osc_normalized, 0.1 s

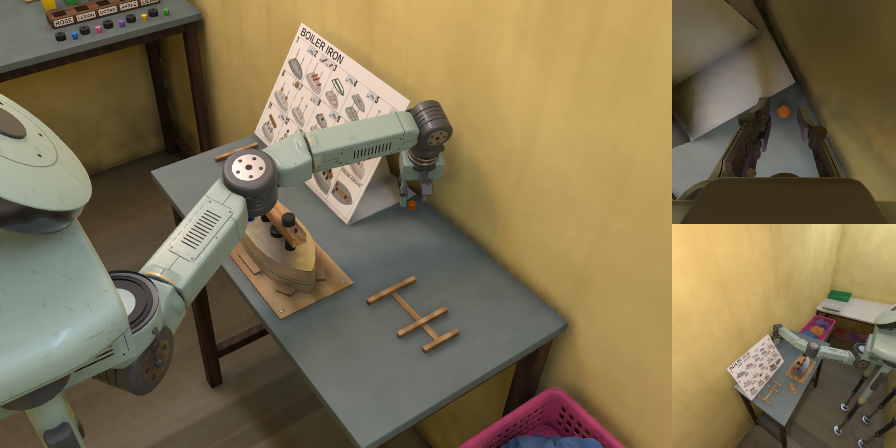R 929 172 44, 15 27 -95, 87 -49 -1, 35. Base. Camera 122 -726 1023, 41 62 -67, 83 -55 0

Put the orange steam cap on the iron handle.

[0.002, -0.001, -0.031, 0.000, 0.000, 0.000, 0.42, 0.000, 0.000, 0.000]
